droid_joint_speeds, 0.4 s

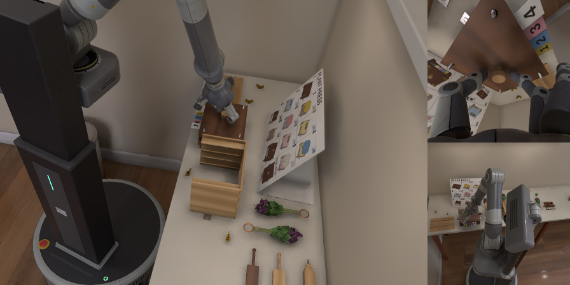R joints 85 38 23 128 2 1 -134, 324 -407 106, 32 -15 -94, 46 89 1, 46, tips 0 -36 176, 30 118 162, 0 34 178, -30 120 160. Torso joints 856. Base. Camera -655 -749 1006, 65 25 -71, 43 -90 9

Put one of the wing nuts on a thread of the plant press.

[0.05, -0.16, 0.06, 0.03, -0.04, 0.15, 0.00, 0.70, 0.000, 0.000, 0.000, 0.000, 0.007, -0.006, 0.000, 0.000, 0.000, 0.000, 0.004, -0.001, 0.000, 0.000, 0.000, 0.000]
